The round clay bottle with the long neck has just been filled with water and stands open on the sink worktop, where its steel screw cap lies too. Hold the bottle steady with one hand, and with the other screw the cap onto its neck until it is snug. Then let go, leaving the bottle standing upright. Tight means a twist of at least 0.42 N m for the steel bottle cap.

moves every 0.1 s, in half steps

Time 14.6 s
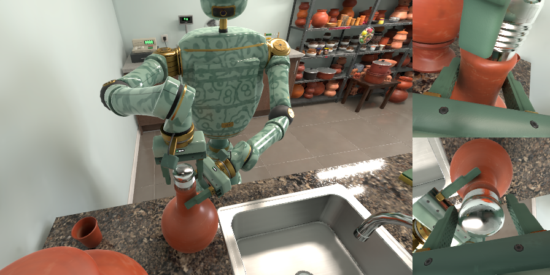C537 R482597332500600500401500484069e433561381 L479613330416521450449500586057e570602414

R502498500500494500500
R502498500500470500500
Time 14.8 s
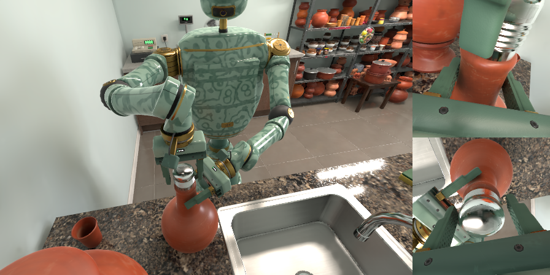C537 R482597332500600500402500479069e433561381 L479613330416521450449500586057e570602414

R500498500500440500500
R500498500500418500500
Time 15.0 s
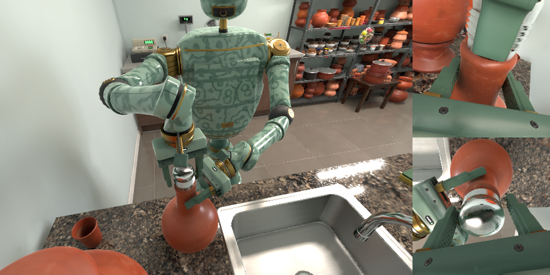C537 R482597332500600500411500454069e433560381 L479613330416521450449500586057e570602414

R500500500500404500500
R500500500500400500500
